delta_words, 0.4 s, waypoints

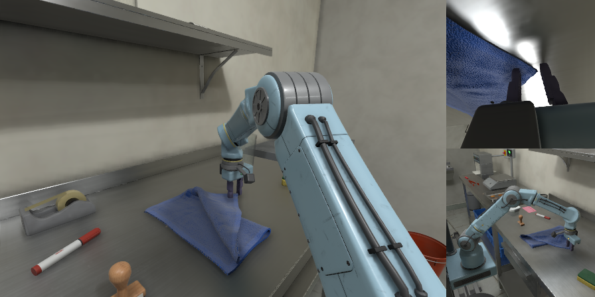R 29 313 650, -1 100 0, 75 1 66, 29. Camera 329, 0 24 97, 100 -1 0

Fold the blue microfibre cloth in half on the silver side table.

R right 2 down 3 away 1 tipaway 0 close 23
